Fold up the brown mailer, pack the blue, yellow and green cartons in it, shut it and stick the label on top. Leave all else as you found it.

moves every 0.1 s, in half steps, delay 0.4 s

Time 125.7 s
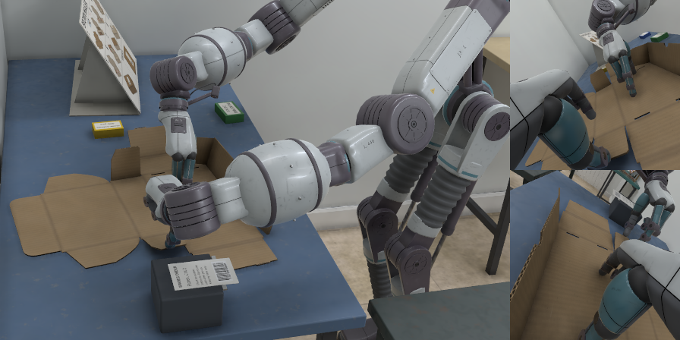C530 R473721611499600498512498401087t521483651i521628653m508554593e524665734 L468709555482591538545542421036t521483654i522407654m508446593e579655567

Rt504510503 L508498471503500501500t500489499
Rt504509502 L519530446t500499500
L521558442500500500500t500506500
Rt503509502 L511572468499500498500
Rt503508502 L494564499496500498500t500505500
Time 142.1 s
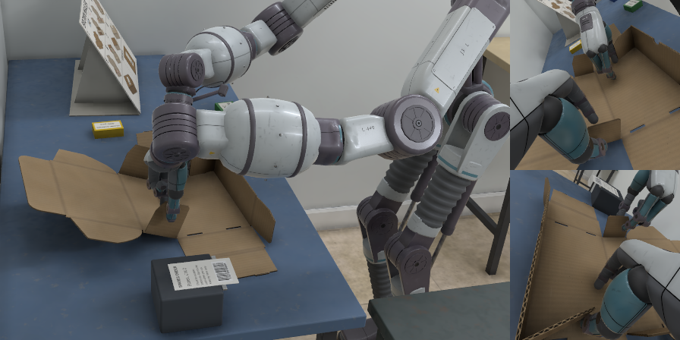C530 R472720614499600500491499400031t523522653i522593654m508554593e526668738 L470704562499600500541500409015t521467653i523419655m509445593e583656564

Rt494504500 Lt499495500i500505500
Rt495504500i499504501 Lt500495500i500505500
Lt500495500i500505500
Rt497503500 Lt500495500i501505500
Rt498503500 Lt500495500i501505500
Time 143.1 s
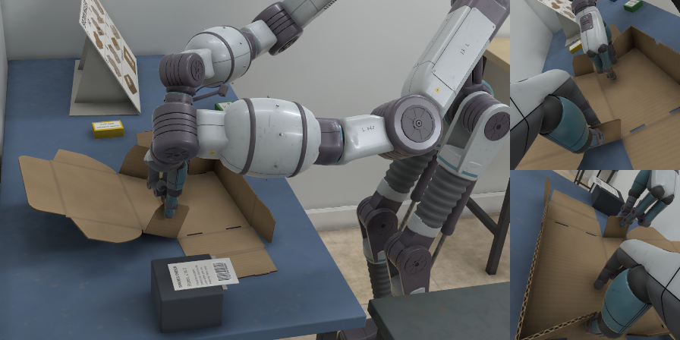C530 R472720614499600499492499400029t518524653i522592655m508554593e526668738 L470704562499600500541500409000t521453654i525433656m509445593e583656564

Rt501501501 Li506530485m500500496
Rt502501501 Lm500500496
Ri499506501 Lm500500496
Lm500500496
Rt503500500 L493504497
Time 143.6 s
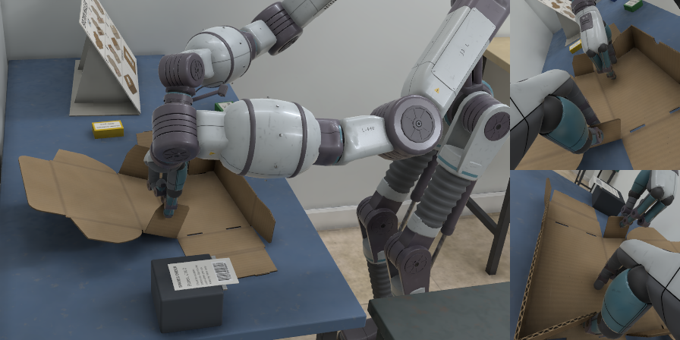C530 R472720614499600499493499400029t519524653i522592655m508554593e526668738 L470704561499600500541500409000t522451653i525435654m509445588e583657564

L492506495m500500496
L492506495
Rt504500501i499507501
Lm500499498
Rt505500500i499508500
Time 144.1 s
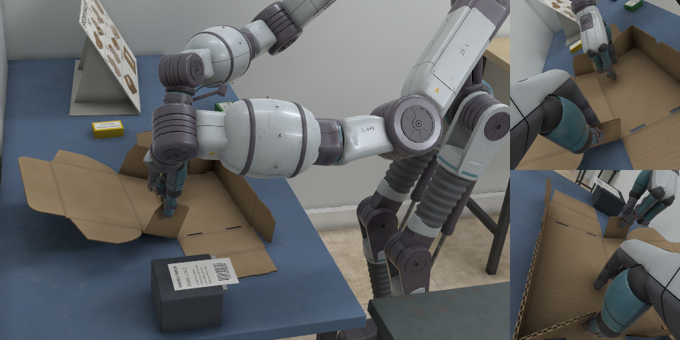C530 R472720614498600499493499400029t519524653i522592655m508554593e526668738 L470704561499600500541501409000t522451653i525435655m509445582e583656564

Rt505499500 L499504498
R503540505 L506504501497500502500
R503538505t506499501 L516502507495496508500
L522502512496490512500
Rt506498501 L524504516495484515500
L524508520496478517500
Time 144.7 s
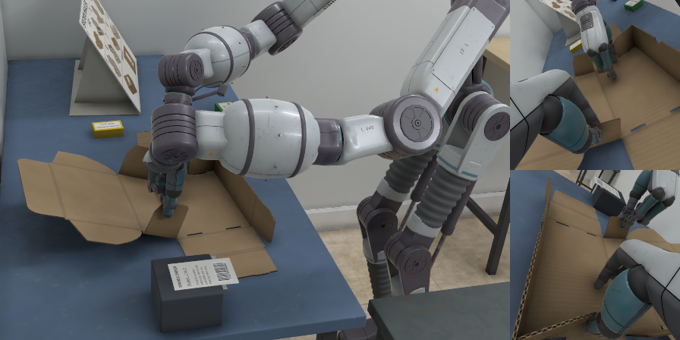C530 R472720614499600499494499400029t520524653i522592654m508554593e526668738 L470704561499600500541500409000t522451653i525435655m509444578e582656564

Rt507498501 L525510522499476517500
L526514524499474517500
Rt508497501i499508501 L524518523499474517500e576548524
L521520522502474518500
L518522522502476518500t507472488i506531484
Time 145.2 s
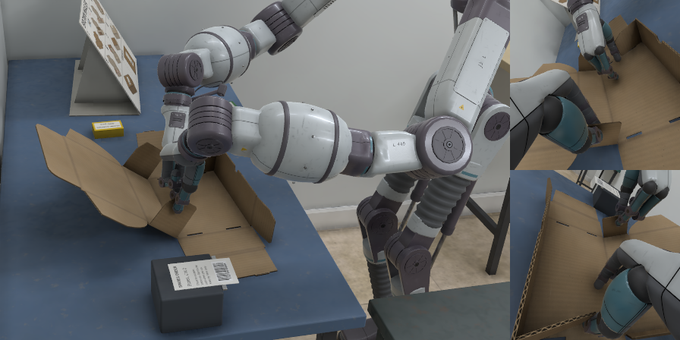C530 R472720614499600500494499400029t520524653i522593654m508554593e526668738 L475704565486599494554502416000t520450652i525434655m509444578e599666563

L515524521502476518500
Rt508496501i498508501 L513526520504476518500
L509526518504476518500
Rt509496501 L506526517505476516500
L501524513507476512500
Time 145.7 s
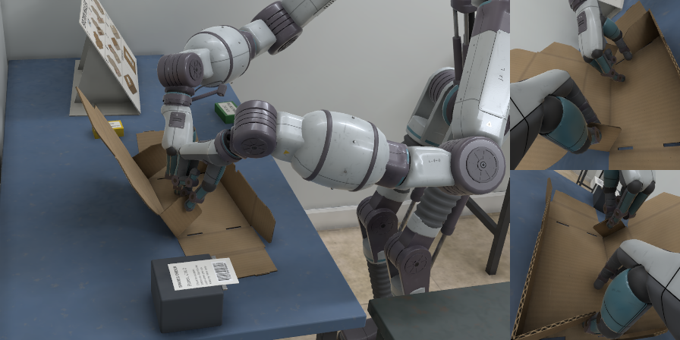C530 R471720614499600499494499400029t520524653i522593654m508554593e526667738 L480706571471595488571513431000t519449652i525434655m509444578e619678569

L497522511510478505500t510473489i506532484
L497522507
Rt506497501 L499526506
Rt505497501 L499528503
L498530501
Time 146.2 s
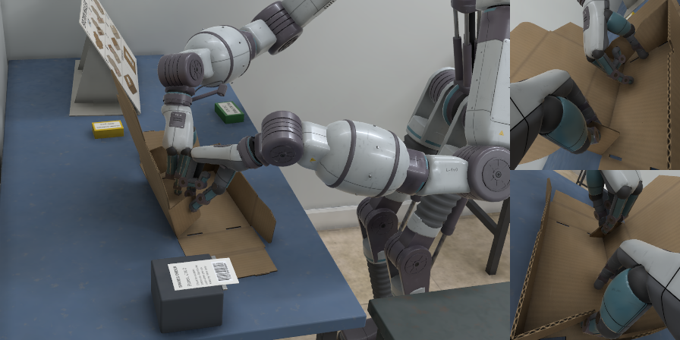C530 R472720615499600499494499400030t523523653i522593655m508554593e526667738 L482709574460590483582527450000t517449651i525434655m509444578e632687581

Rt504497501 Lt512474489i506531485
hold
hold
Rt504496501
R501538502t503496501
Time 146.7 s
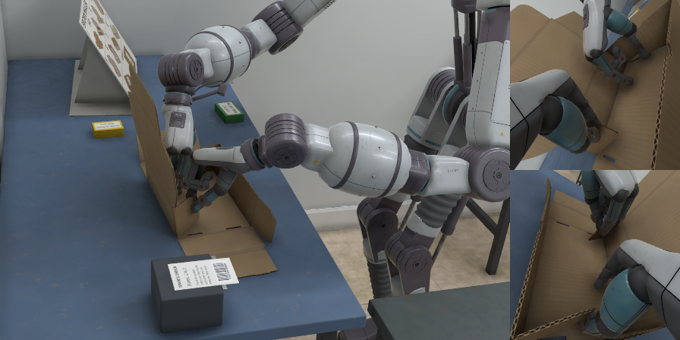C530 R472720615499600499494499400030t523523653i521593655m508554593e526667738 L483710576460590483584528453000t517448651i525433655m509444578e634689585

L496524498
L499526498
Rt502497500 L499526498t513474489
L497524499
L496522498
Rt501497500i499508500
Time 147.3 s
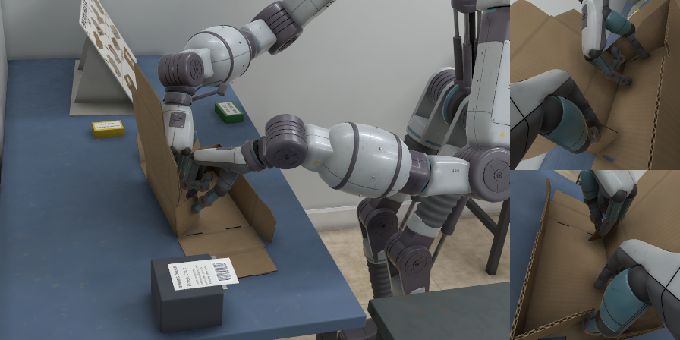C530 R472720615499600500493500400030t523523654i521593655m508554593e526667738 L483711576460590483584528453000t518448651i525433655m509444578e634690585

hold
hold
R503510498t500497501
R506480494
R504442491i499505500e480480505
R498408497t499502500i500496500
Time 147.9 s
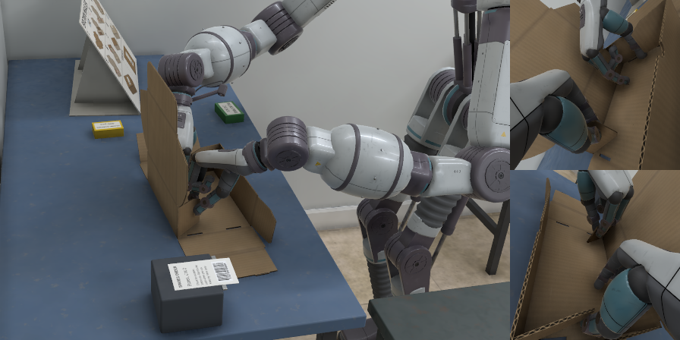C530 R472720615499600499493499400031t523522653i522593654m508554593e526668738 L484712576460590484584529453000t519449652i525433655m509444578e635690585

R497410514500506496500t499503500i501493500 Lt512474488i506532484
R493424530497514492500t499503499
R486456549495524489500
R481486564496532486500
R479506572495534484500
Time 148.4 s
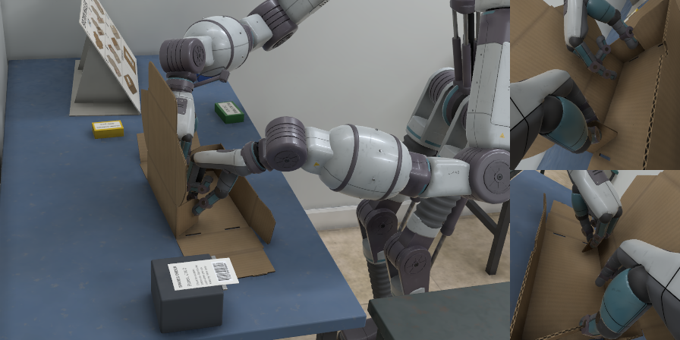C530 R472708614498600500493500400036t522520654i521599655m508554593e522664740 L483712576460590484583529453000t519449652i525433655m509444578e635690585

R479508572494534487500 Lt513474489
R480510571496534486500
R480508571496534486500
R479506572494534487500
R479508572494534487500
